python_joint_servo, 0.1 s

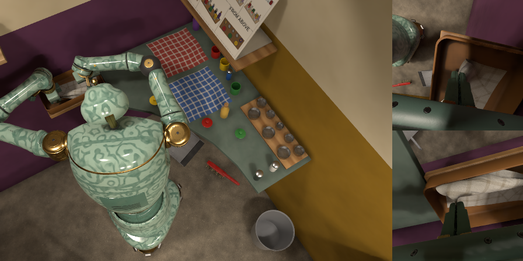R joints 124 -11 -95 78 -116 94 -141, 508 155 85, 29 12 -95, -40 92 -1, 2. L joints 101 73 -76 128 132 -120 29, 437 320 40, 6 3 -100, 91 40 6, 2. Torso joints 183. Base. Camera -414 -213 1451, 40 -8 -91, -12 -99 3
right.servo_j([2.158, -0.185, -1.661, 1.369, -2.028, 1.633, -2.469])
right.gripper.move(0.002)
left.servo_j([1.769, 1.273, -1.334, 2.233, 2.303, -2.099, 0.513])
left.gripper.move(0.002)
torso.move(0.183)
base.move(0.000, 0.000, 0.000)

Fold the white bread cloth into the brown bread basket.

right.servo_j([2.137, -0.186, -1.675, 1.346, -2.038, 1.611, -2.475])
right.gripper.move(0.000)
left.gripper.move(0.001)
